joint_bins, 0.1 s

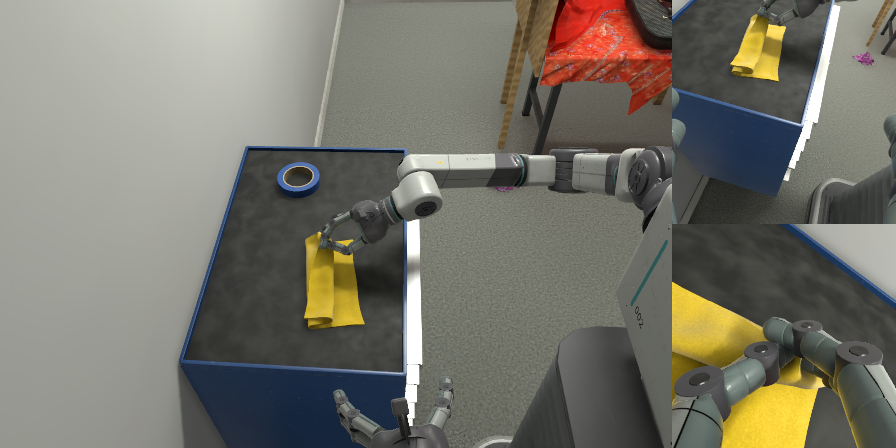R joints 7 50 -5 107 -134 40 -114, 618 -334 1035, 86 18 -48, 42 -79 44, 0, tips 0 0 143, 12 -5 144, -12 14 146. L joints 29 18 -4 132 80 -99 75, 468 95 1227, 17 -85 -50, -97 -23 6, 126, tips 0 75 145, 12 -74 147, -12 -74 147. Torso joints 347. Camera 481 412 1935, 10 -66 -74, -99 -9 -5

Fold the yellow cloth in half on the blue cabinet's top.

124 128 128 128 126 124 129 0 128 128 128 128 128 128 128 128 128 128 128 128 128 128 128 128 255 128 128 128 128 128 128 128 128 128 128
